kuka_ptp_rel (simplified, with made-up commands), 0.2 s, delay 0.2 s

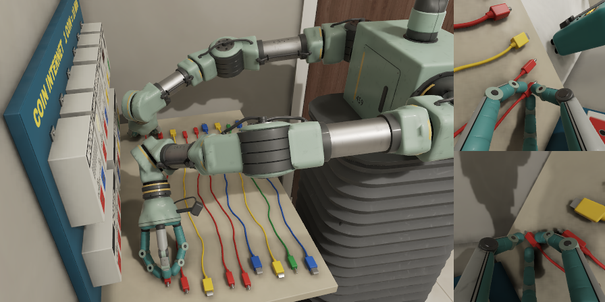R joints 85 13 -109 43 99 -114 -23, 666 -337 871, 6 -70 -71, -6 71 -71, 22, tips 0 -19 146, 17 9 147, -17 9 147. L joints 89 3 -122 51 125 -124 4, 607 225 865, -5 71 -71, -4 71 71, 11, tips 0 11 146, 13 -5 146, -14 -5 145. Torso joints 339. Base. Camera 556 709 1504, -12 -80 -58, -99 15 0

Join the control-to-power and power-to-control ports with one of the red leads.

R: PTP_REL {A1 -0.26, A2 -0.03, A3 0.02, A4 -0.20, A5 -0.27, A6 0.29, A7 -0.15}
R: GRIP(7.5)
R: SET_thumb({thumb_x 0.0, thumb_y 3.4, thumb_z 0.0})
R: SET_index({index_x -2.0, index_y -0.8, index_z 0.1})
R: SET_middle({middle_x 2.0, middle_y -1.3, middle_z 0.1})
L: PTP_REL {A1 -0.06, A2 -0.06, A3 0.02, A4 -0.19, A5 -0.03, A6 0.00, A7 -0.11}
L: GRIP(0.0)
L: SET_thumb({thumb_x 0.0, thumb_y -5.1, thumb_z -3.1})
L: SET_index({index_x -9.5, index_y 5.6, index_z -4.6})
L: SET_middle({middle_x 9.2, middle_y 4.5, middle_z -3.8})
